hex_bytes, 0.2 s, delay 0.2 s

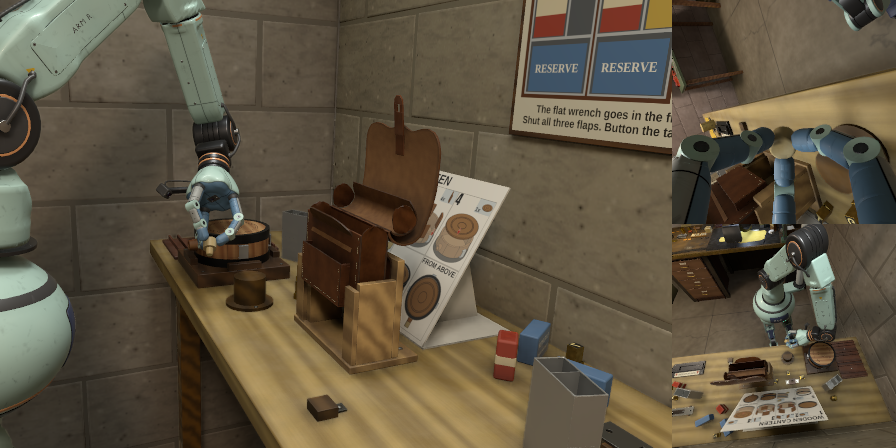R -207 265 975, 12 65 -75, 50 62 61, 16, tips 0 -18 145, 13 8 144, -13 8 144. Base. Camera 377, 1 23 97, 100 -4 0

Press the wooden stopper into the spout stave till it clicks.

8287887BA863523600FD7800800800800800800800800800800800800
